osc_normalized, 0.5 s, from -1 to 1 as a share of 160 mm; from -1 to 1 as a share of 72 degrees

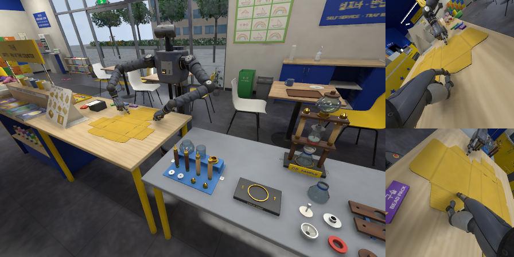R 473 -305 790, -3 -23 -97, 17 96 -23, 0, tips 38 83 86, 24 143 98, 5 40 64, -10 37 59, -22 37 55. L 481 142 776, 3 -18 -98, -17 97 -18, 0, tips 33 -78 95, 29 -110 121, 5 -40 64, -10 -38 58, -22 -37 55. Base. Camera 1359 948 1394, -75 -42 -51, -47 88 -4

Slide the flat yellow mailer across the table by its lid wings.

[-0.448, 0.162, -0.005, 0.000, 0.000, 0.000, 1.00, 0.000, 0.000, 0.000, 0.022, 0.078, -0.093, 0.000, 0.000, 0.000, 0.000, 0.000, 0.000, 0.000, 0.000, 0.000, -0.440, 0.159, 0.003, -0.001, 0.003, -0.004, 1.00, 0.000, 0.000, 0.000, 0.000, 0.000, 0.000, 0.000, 0.000, 0.000, 0.000, 0.000, 0.000, 0.000, 0.000, 0.000, 0.000, 0.000, 0.000]
